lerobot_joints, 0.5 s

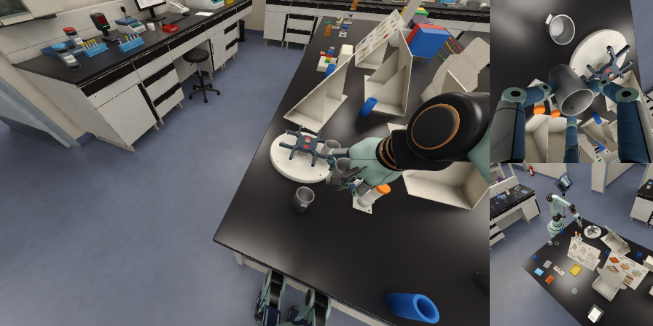R joints -15 -20 121 -6 43 0, 374 90 201, 40 9 -91, 87 28 41, 50, tips 0 -32 145, 31 18 146, -27 16 146. Torso joints 128. Base. Head 23 53. Camera 56 238 549, 55 23 -80, 39 -92 0
{"j1.pos": -15.3, "j2.pos": -19.9, "j3.pos": 121.1, "j4.pos": -5.7, "j5.pos": 43.1, "j6.pos": 0.3, "grip.pos": 35, "thumb_x.pos": 0.0, "thumb_y.pos": -31.6, "thumb_z.pos": 145.3, "index_x.pos": 30.8, "index_y.pos": 18.2, "index_z.pos": 146.2, "middle_x.pos": -27.0, "middle_y.pos": 16.4, "middle_z.pos": 145.8, "t1.pos": 128.1, "forward.pos": 0.0, "left.pos": 0.0, "turn_left.pos": 0.0, "pan.pos": 22.7, "tilt.pos": 53.2}

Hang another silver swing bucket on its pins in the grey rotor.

{"j1.pos": -20.4, "j2.pos": -3.5, "j3.pos": 106.2, "j4.pos": 2.3, "j5.pos": 42.3, "j6.pos": -8.2, "grip.pos": 25, "thumb_x.pos": 0.0, "thumb_y.pos": -13.8, "thumb_z.pos": 138.7, "index_x.pos": 0.8, "index_y.pos": 6.3, "index_z.pos": 132.2, "middle_x.pos": -1.0, "middle_y.pos": 6.3, "middle_z.pos": 133.8, "t1.pos": 128.1, "forward.pos": -0.1, "left.pos": -0.1, "turn_left.pos": 0.0, "pan.pos": 22.7, "tilt.pos": 53.2}
